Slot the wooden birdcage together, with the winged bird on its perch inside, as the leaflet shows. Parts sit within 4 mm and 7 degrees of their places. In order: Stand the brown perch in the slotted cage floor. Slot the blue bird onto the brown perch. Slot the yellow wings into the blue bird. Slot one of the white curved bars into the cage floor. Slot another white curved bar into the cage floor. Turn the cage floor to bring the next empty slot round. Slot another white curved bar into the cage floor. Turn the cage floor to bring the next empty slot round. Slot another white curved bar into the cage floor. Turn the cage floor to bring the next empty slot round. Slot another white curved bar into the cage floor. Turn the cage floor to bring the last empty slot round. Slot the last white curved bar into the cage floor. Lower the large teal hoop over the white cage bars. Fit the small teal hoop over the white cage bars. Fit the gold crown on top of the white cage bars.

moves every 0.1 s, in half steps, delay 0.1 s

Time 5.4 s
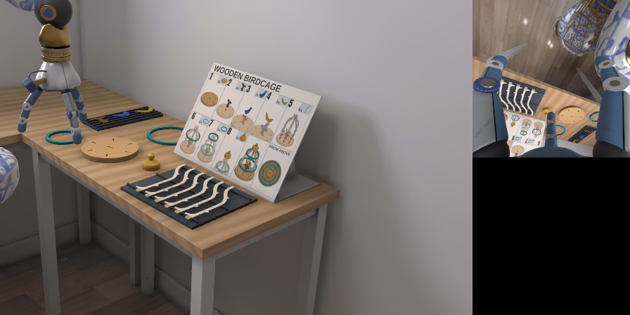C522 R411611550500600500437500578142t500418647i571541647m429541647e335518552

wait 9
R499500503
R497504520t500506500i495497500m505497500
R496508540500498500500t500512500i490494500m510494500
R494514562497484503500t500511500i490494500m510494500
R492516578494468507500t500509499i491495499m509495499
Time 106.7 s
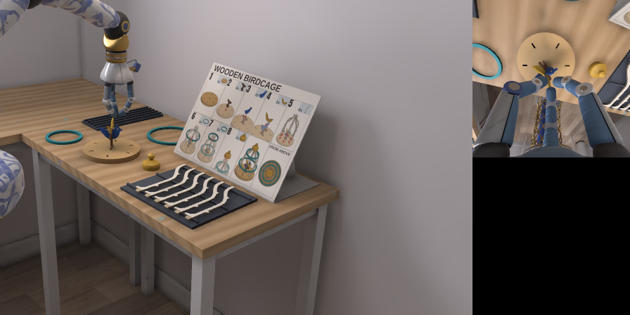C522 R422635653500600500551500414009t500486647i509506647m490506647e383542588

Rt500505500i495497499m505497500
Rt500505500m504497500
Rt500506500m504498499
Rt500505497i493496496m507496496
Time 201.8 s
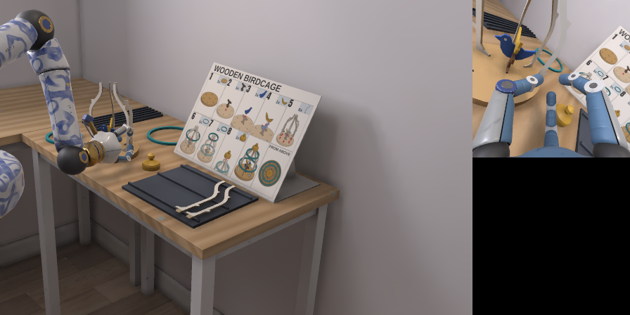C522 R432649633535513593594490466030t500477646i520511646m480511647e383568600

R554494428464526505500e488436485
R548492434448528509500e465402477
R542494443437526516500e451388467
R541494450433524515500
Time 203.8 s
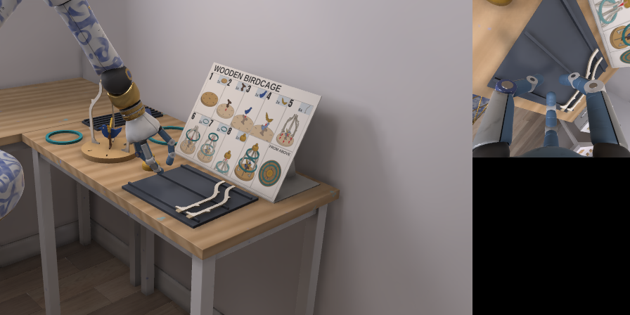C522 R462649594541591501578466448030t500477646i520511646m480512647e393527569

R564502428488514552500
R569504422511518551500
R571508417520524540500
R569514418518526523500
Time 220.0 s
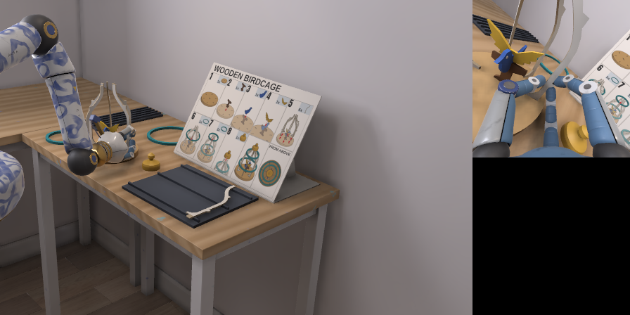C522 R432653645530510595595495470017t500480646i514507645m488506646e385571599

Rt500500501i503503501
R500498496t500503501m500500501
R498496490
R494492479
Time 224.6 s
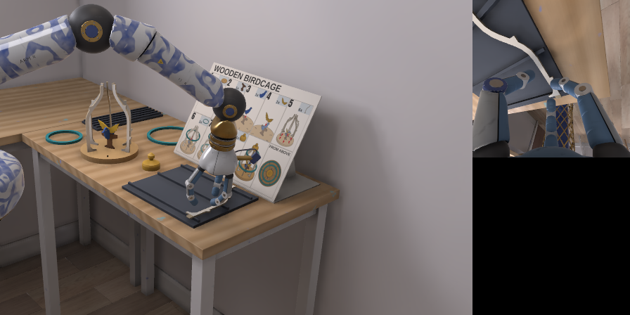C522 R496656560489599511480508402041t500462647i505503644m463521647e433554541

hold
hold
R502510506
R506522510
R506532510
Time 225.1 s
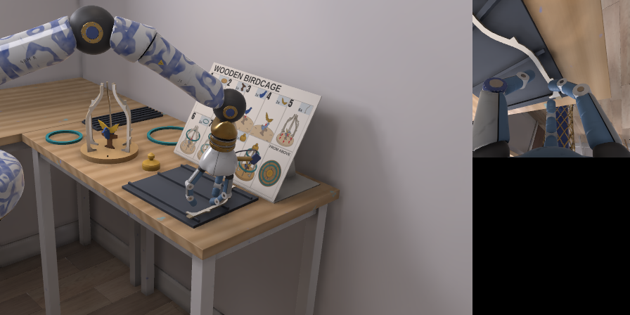C522 R496657560489599511480508402041t500462647i503502643m462522647e433555541

R504532509
R502526506
R501516504
R500508500
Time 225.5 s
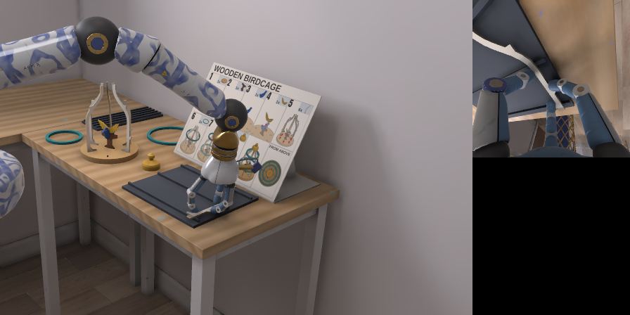C522 R497663562489599511480508402041t500462647i503502643m462522647e435560542

Ri499499500
Rt500499500m499501500
Ri498499500m499502500
Rt500506500i498499499m506498500
Rt500505500i497499498
Ri498499498
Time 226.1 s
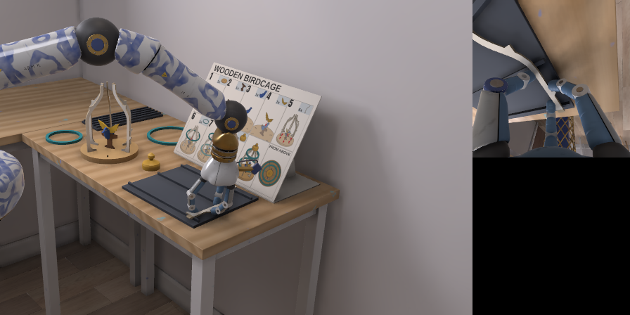C522 R497664562489599511480508402039t500465647i502502643m462522647e435561542

Ri499499498
Rt500501500i499498498m504499499
Rm504500499
Rt500501501i498497499m503501500
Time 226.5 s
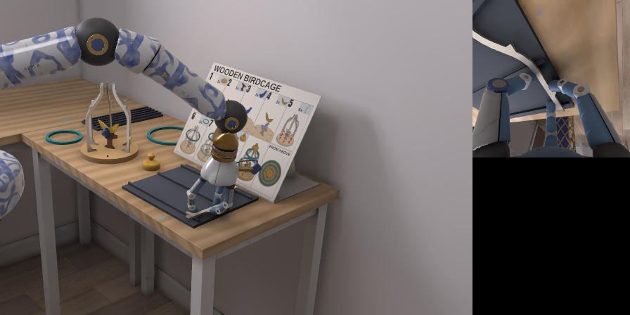C522 R497664562489599511480508402037t500466647i503502643m463521647e435561542

hold
Ri499500500
Ri498500499
Ri497499499
Ri496498498
Ri496497497
Ri496496497
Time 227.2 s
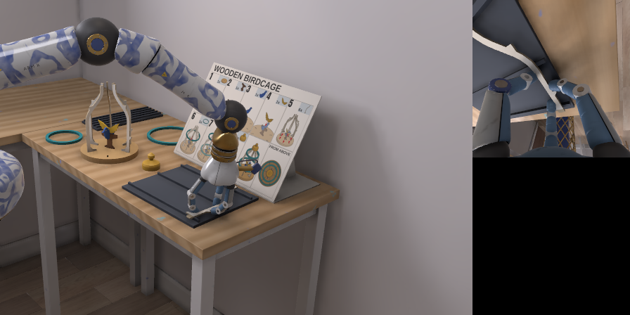C522 R497663562489599511480509402037t500467648i503502643m463521647e435561542

R500496500
R500490500
R500482500i499500500
R500478500
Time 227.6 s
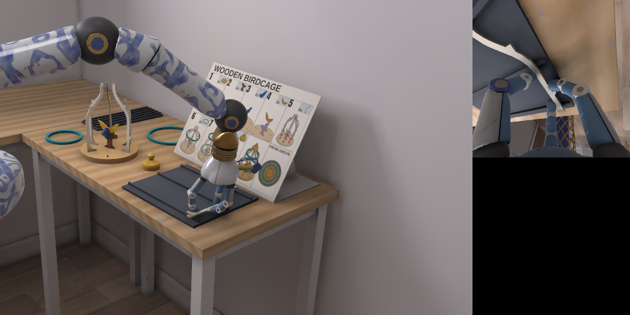C522 R497663562489599511480509402036t500466648i503501643m464521647e434560542

R500476500i498500499
R500476500t500503500m502500500
Rm503499500
R500494500t500504500i497498498m504499500
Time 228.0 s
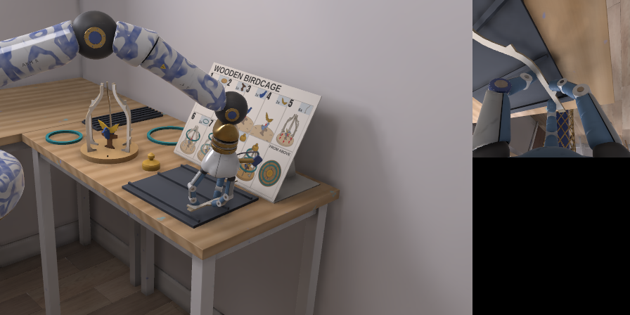C522 R497658562489599511480509402037t500467648i503502644m464522647e433557542

hold
hold
hold
R493494505
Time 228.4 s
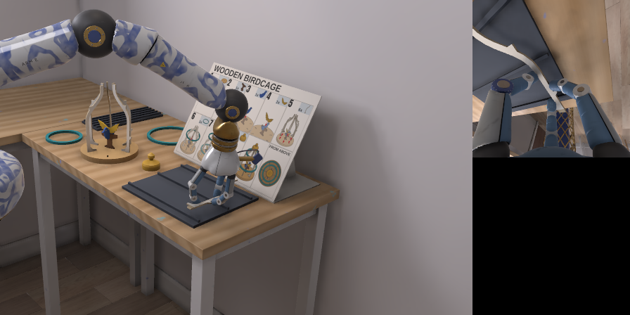C522 R497657562489599511480508402034t500469649i503503644m466521647e433557542

R482486514501500502500
R457476532503498503500
R432472552506498504500e469442508
R416472565510510494500
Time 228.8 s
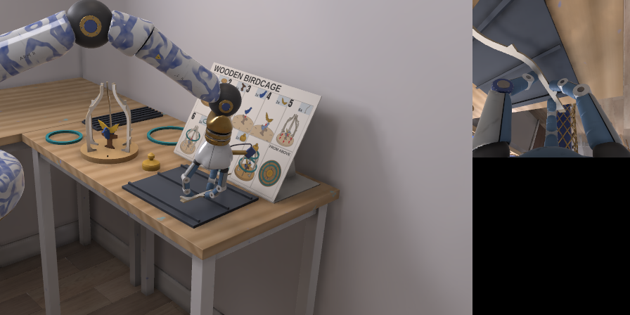C522 R491654567488598512481510402034t500469649i503503644m466521647e431552543

R407476570516526481500
R406480568518540469500
R410486562517548461500
R413488559518550459500
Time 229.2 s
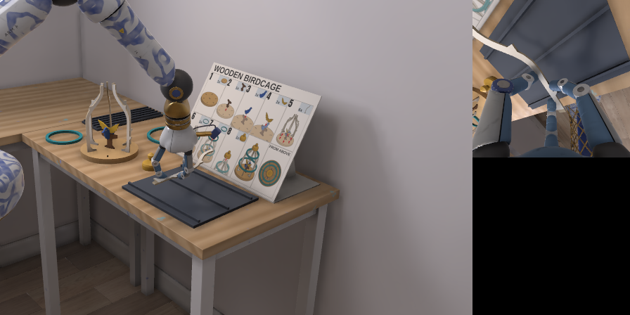C522 R473649582508597524464526410034t500469649i503503644m466521647e417532545

R413490557518546457500
R413492559511538451500
R414494561504528445500
R413494564502520439500
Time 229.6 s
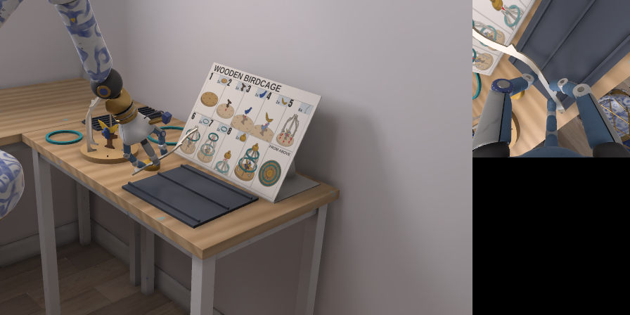C522 R456646595548584525452549428034t500469649i503503644m466521647e403521549

R414496561502514433500e449548625
R418496560502508428500
R422496560504504428500
R426498558507502429500
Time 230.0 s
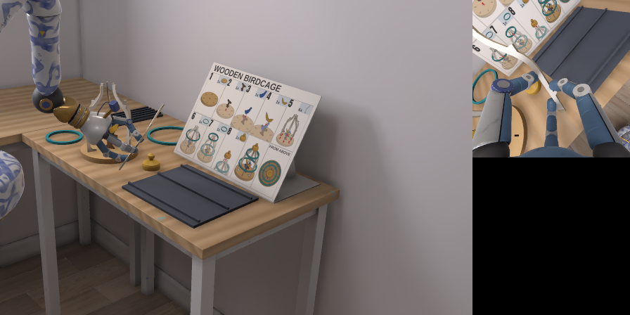C522 R439644607583551521474569433034t500469649i503503644m466521647e392530573

R426500563511498429500
R424504570516496440500
R426506576521494455500
R444506567520494475500
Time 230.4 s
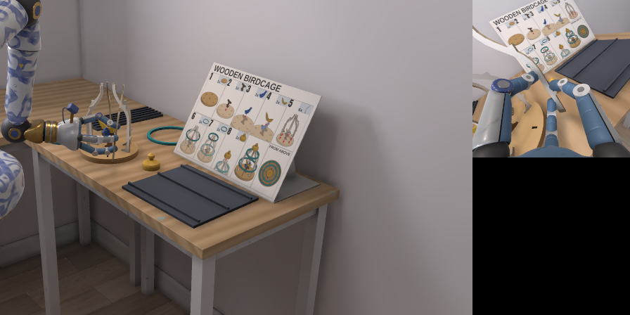C522 R424642621597508525509579439034t500469649i503503644m466521647e377554597

R466508552518494491500
R483506534
R493506520
R497502510
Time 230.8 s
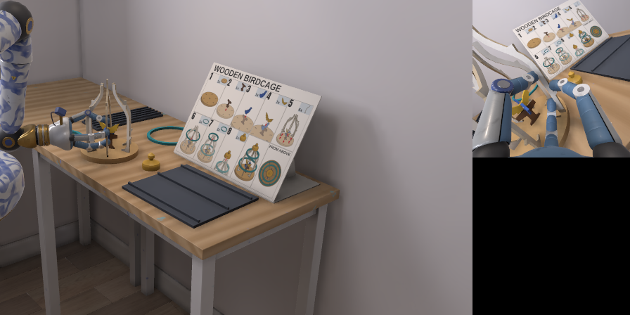C522 R417643631596498528517584448034t500469649i503503644m466521647e370564602

hold
hold
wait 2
R500500506
R498502511
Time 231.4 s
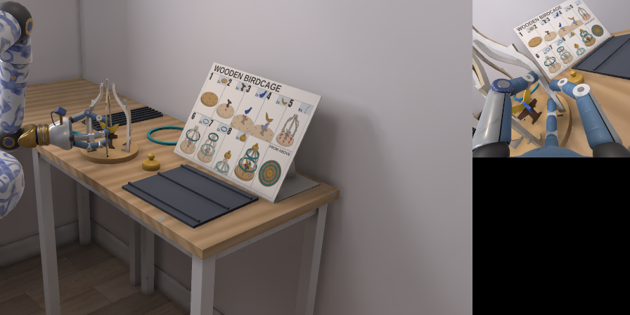C522 R417643632596498528517584448034t500469649i503503644m466521647e369564602

R499506513
R498508511502498499500
R498508507
hold
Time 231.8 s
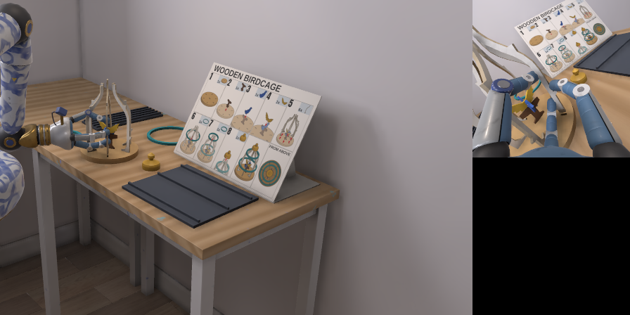C522 R417644635596498529518584449034t500469649i503503644m466521647e369566602

R500502500
hold
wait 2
R501500497
R501502497
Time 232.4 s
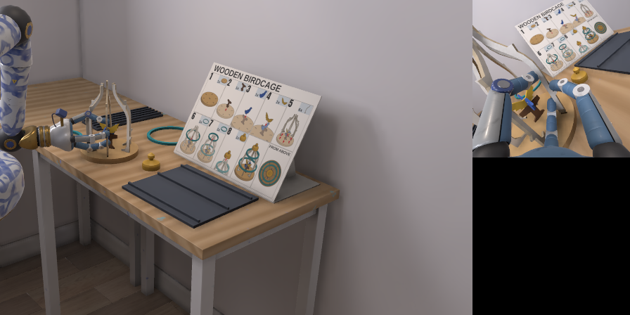C522 R416645635596497529518584449034t500469649i503503644m466521647e369567603

R499506498
R500508500
R500508500
R500506500
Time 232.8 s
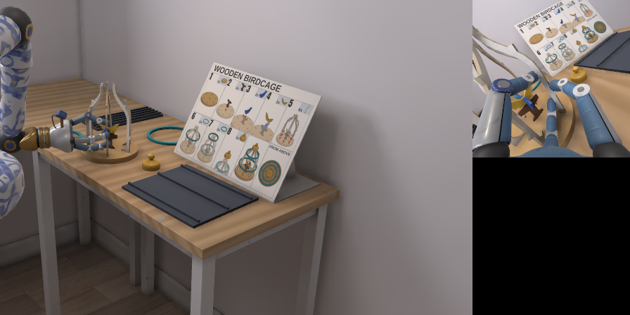C522 R416646635596497529518584449034t500469649i503503644m466521647e369568603

R500506500
R500506500
hold
hold
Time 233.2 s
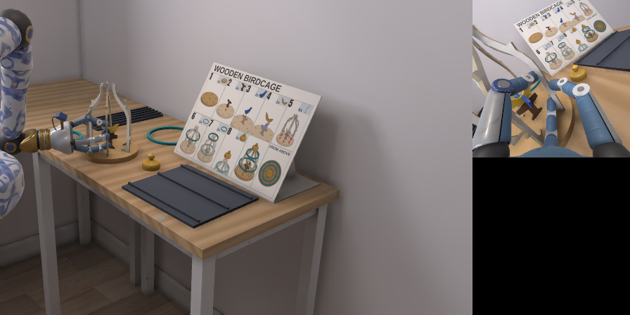C522 R416647635596497529518584449034t500469649i504502644m467520647e369569603

hold
Rt500496499i503501500m498500499
Rt500497499m497500499
Rt500497499i502502500
Rt500494500i502502500m499500500
Rt500497500i502502500m501500500
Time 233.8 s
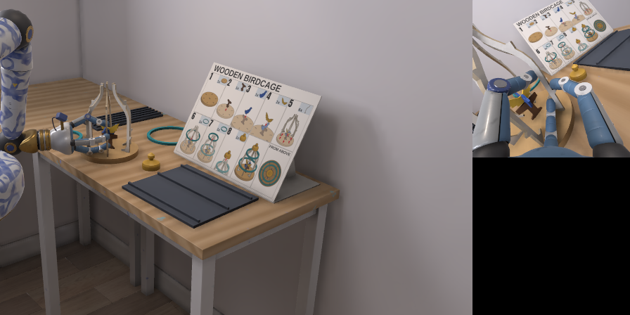C522 R416648635596497529518584449039t500466648i507503644m464520646e369569603

Rt500500499i502502500
Rt500503499i503502500
Ri503502500m501500500
Rt500502500i504502501
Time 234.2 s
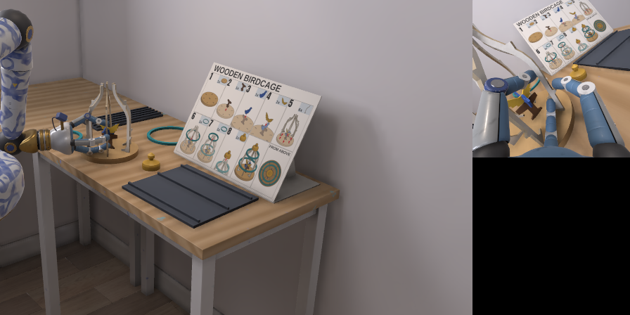C522 R416647635596497529518584449041t500465647i509505644m465520646e369569603

Ri504503501
Ri504503501
Ri504503501
R500500500500498500500i508505502
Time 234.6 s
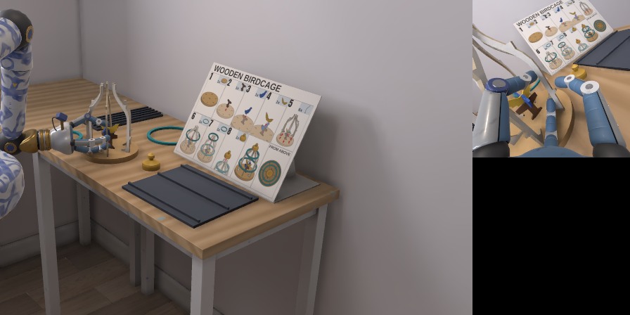C522 R416647635596497529518584449044t500466647i514508645m465520646e369569603

R499498498500494500500i507504502
R499498498500488500500
R498498494500480500500
R494498490500474500500
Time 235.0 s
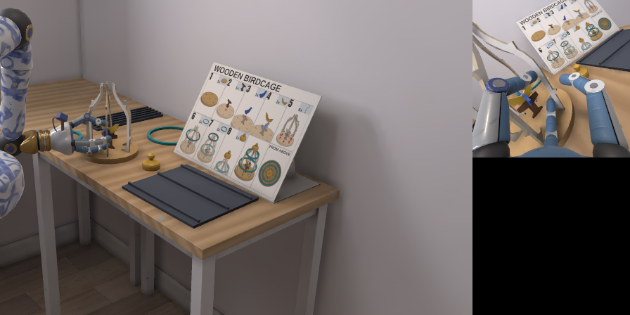C522 R416647635594497535521584450049t500466647i521512647m465520646e369569603

R491496482500474500500
R490496474500476500500
R492494462500476500500
R493490449500478500500
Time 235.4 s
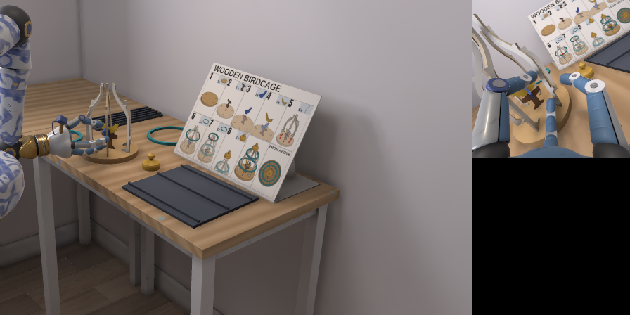C522 R414647631585498552530584455049t500466647i521512647m465520646e368567603

R498484434502482499500
R502482428502486499500
R503486452500492500500
hold
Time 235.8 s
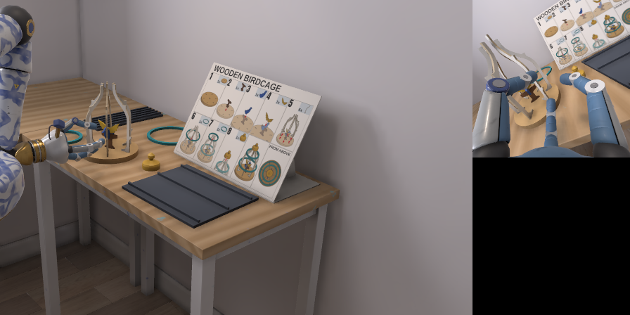C522 R413644618578498563535584459049t500466647i521512647m465520646e370567603

hold
hold
hold
R503488497490502495500t500503500i498498500m502499500
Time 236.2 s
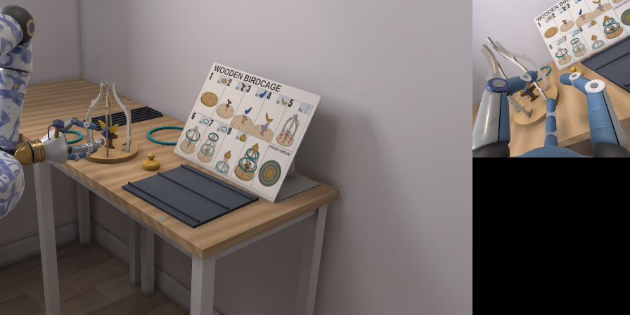C522 R413643617577498563535584459049t500466647i521512647m465520646e370567602

R502476495477504492500t500506500i496497500m504498500
R503468501457506489500i496497500m504498500e470420477
R504466509439506485500t500506500i495497500m504498500
R502468512430502486500t500506500i495497500m504498500
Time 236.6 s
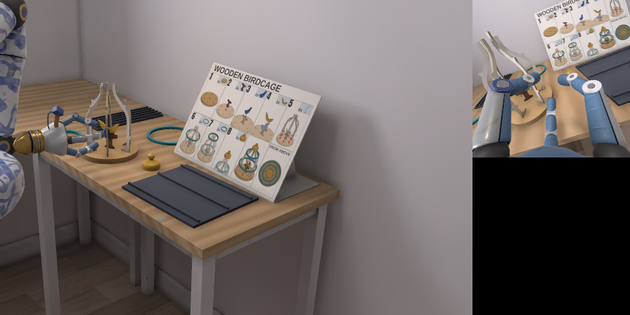C522 R414639617579505561538574445041t500471647i518510647m468518646e367558600

R502472512427498488500t500506500i495497500m504498500
R501474515424492493500t500506500i495497500m504498500
R501476513426486496500t500506500i495497500m504498500
R502476512426478498500t500506500i495497500m504498500
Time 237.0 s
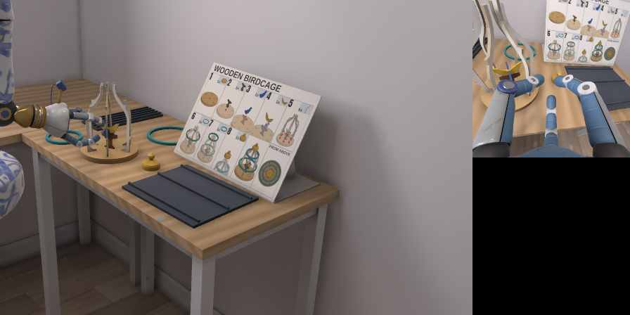C522 R415633620580531552545527415027t500479647i512507647m473516646e363535588

R503476514430470501500t500506499i495497499m504497500
R504474516435462504500t500506499i495497499m504497500
R505476513439454504500t500505500i495498500m504497500
R506476510444446504500t500504500m504498500
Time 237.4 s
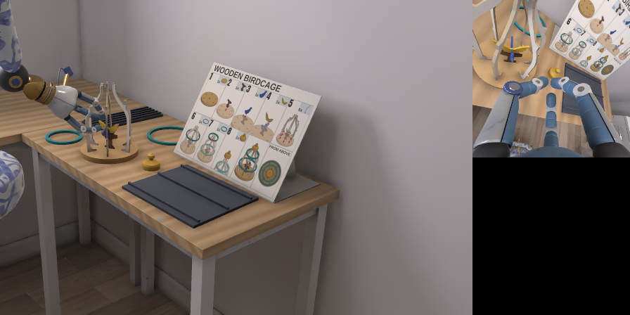C522 R415629622568556547564486424014t500487646i506503646m478513646e362518570

R504478511448442503500t500504500i498499500m504498500
R506478510453438501500t500505500m504498500
R505480513457436499500t500505500m504498500
R505482509461436498500t500505500m504498500
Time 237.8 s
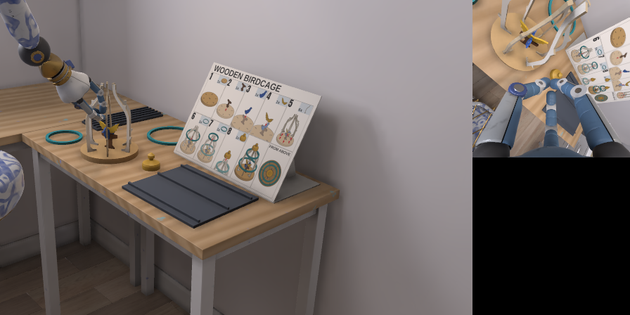C522 R416625625547575547588466466007t500491647i504504647m483510647e364511557

R504482509464434497500t500505499m504498500
R505482509471434503500t500504499m504497500
R505482509478436509500m504497500
R505480509479434508500m504497500
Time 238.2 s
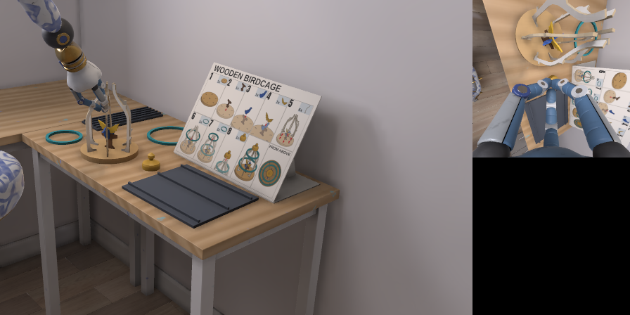C522 R416622627525586545591464519003t500493648i504505648m487507647e368509553

R502480512477430500500m505498500
R501484513473428496500m505498500
R502486512474430493500m505497500
R502488512474430493500m506497499
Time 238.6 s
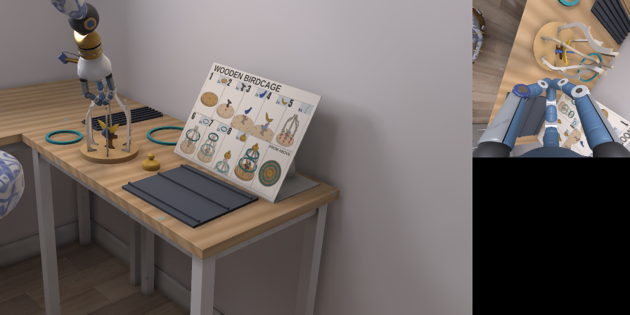C522 R417618629505594535569472567000t500493648i505505648m491505647e376510552

R503486514473430491500t500505498i495495497m504498497
R502486516473430491500t500506497i494494496m505497496
R501486519470432490500e510528548
R499490526473438491500t500506497m506497497e505532552
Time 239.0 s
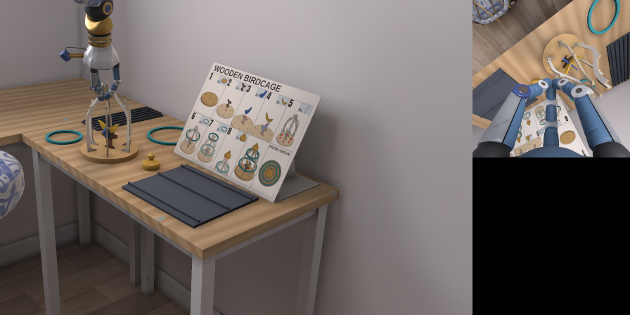C522 R417616631497599516525485596000t500494648i505505648m492504647e381515558

R498494533475444490500
R499500526484464493500t500505497i495495496
R499504515493482498500
R500504506
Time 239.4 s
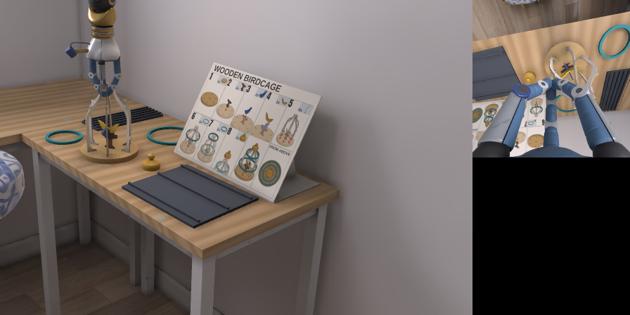C522 R417615636500600500492500600000t500494647i505505648m492504647e382521568

hold
Ri495496497
Rt500504498
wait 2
R502516506
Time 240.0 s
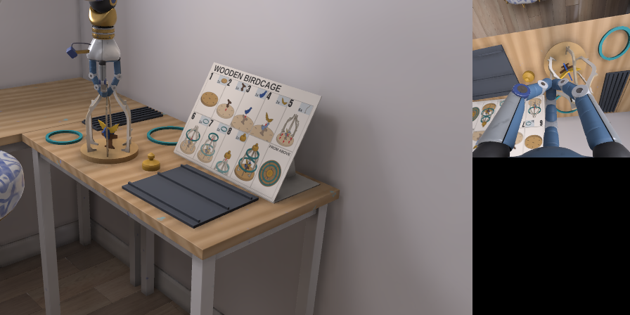C522 R417615637500600500489500599000t500494647i505505647m492504647e383522569

R504532511
R504538511m505497497
R501532504
R500522500
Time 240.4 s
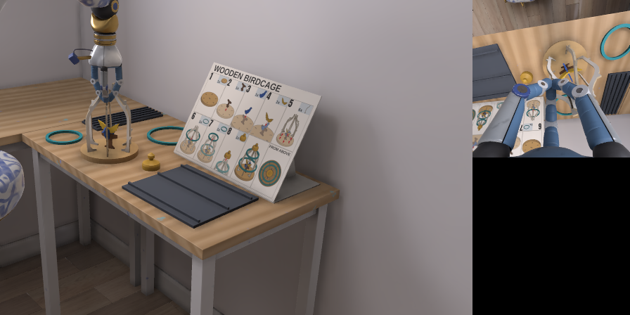C522 R418621638499600500489500599000t500494647i505505647m492504647e384525572

R500516500i495497497
R500512500i496497497
R500512500t500504497
R499512503
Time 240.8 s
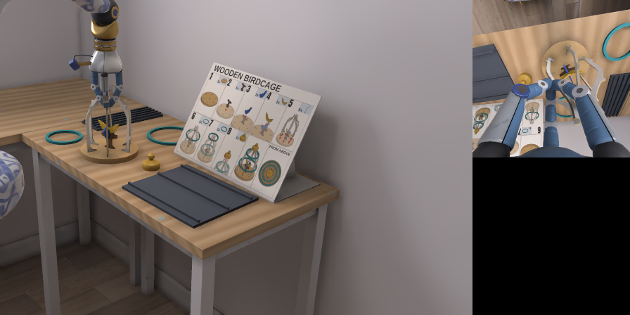C522 R418624639500600500489500599000t500494647i504505646m491504647e385526573

R498512505
R500514504t500503498
R501518502
R502520499i498497499m505498497
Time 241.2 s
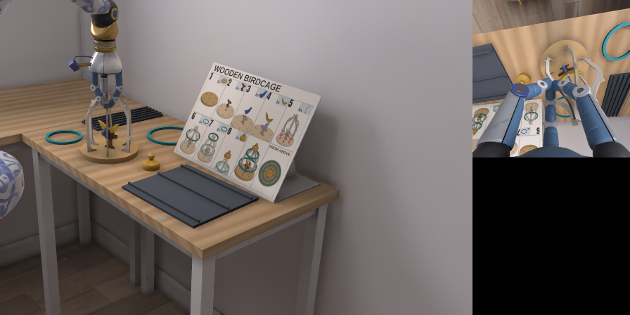C522 R417625640500600500489500599000t500493646i503505645m491503647e385527574

R499522498
R499522498
R499522498i500497500
R501526497i500497501m505499498
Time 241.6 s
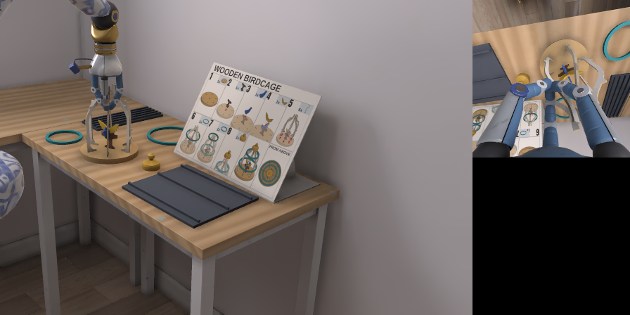C522 R417626640500600501489499599000t500493646i502505644m490503647e385527574

R499528498
Rt500507497i498496500m509498496
R499524498m510499496
R499516498t500508497i498496501
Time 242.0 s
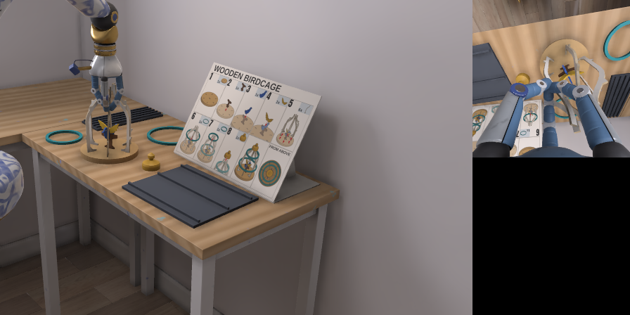C522 R417627640500600501489499599000t500492646i500503642m489501646e385527574

R499506498i497496501
R499504498498498501500t500508497m511499497
R499502498t500509496i497495499m511498496
R499502498t500510495i496494497m513497494
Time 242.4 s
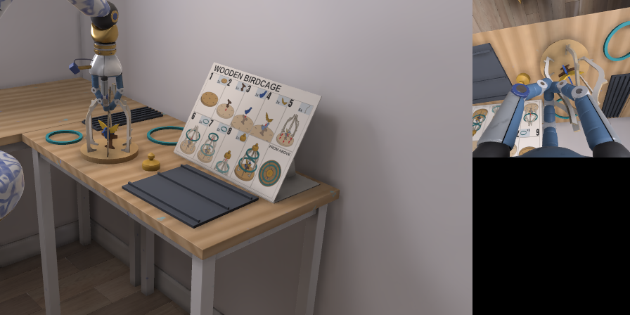C522 R417626640500600501489500599000t500493647i500504644m489502647e385527574

Rt500510495i494493496m514496493
Rt500512494i492492495m515496492
Rt500513494i491491495m516495492
Ri490490494m517495491
Rt500510495i493492496m514496493
R500504500t500506496i498496498m509498496
Rt500502497i502498499m505500497
Rt500495498i509503501m500503498
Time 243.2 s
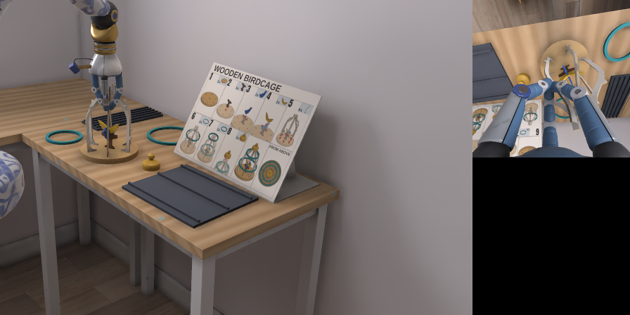C522 R417626639500600500489500599000t500493648i500504645m489501647e385527574

Rt500491499i513505502m496505499
Rt500491500i514506503m496505500
Rt500495501i513505504m497504501
R500502500i510504503
